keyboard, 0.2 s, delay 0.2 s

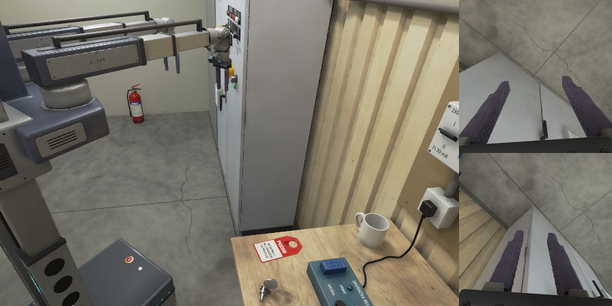R -29 457 1325, 1 100 2, -78 -1 63, 36. L -320 457 1618, 0 100 0, -81 0 59, 80. Camera 787, 0 53 85, 100 -1 0

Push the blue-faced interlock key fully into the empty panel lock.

R> d10 s55 e3 x14
